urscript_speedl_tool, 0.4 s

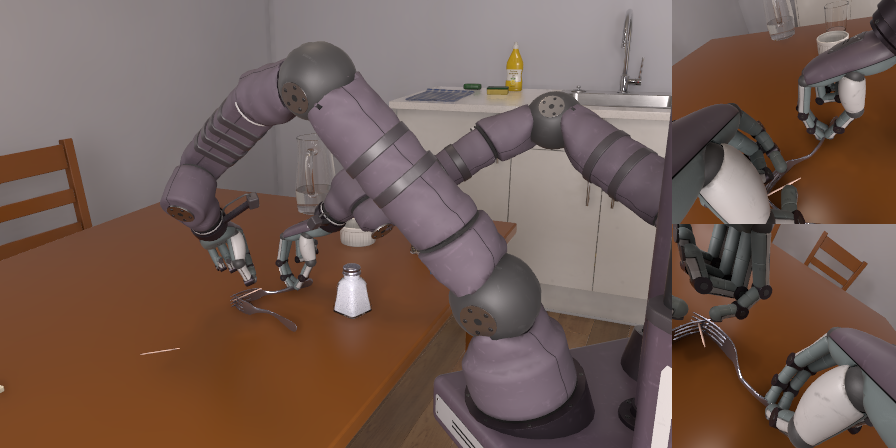R -94 522 1252, -13 99 -2, -78 -10 61, 0, tips 17 37 139, 24 48 141, 7 46 139, -9 37 58, -23 35 52. L -166 482 1169, 37 93 3, 13 -2 -99, 5, tips 16 -27 122, 16 -58 123, 7 -35 80, -9 -32 70, -22 -32 63. Camera 540, -1 30 95, 100 3 0

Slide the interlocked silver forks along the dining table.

speedl(in_tool([0.000, 0.000, 0.000, 0.00, 0.00, 0.00]), a=5) # right
rq_move(255) # right
set_thumb([-0.003, 0.000, 0.000]) # right
set_index([0.000, 0.000, 0.000]) # right
set_middle([0.000, 0.002, 0.002]) # right
set_ring([0.000, 0.000, 0.000]) # right
set_little([0.000, 0.000, 0.000]) # right
speedl(in_tool([-0.010, -0.012, 0.017, -0.08, 0.01, 0.12]), a=5) # left
rq_move(244) # left
set_thumb([0.000, 0.000, 0.000]) # left
set_index([0.000, 0.000, 0.000]) # left
set_middle([0.000, 0.000, 0.000]) # left
set_ring([0.000, 0.000, 0.000]) # left
set_little([0.000, 0.000, 0.000]) # left
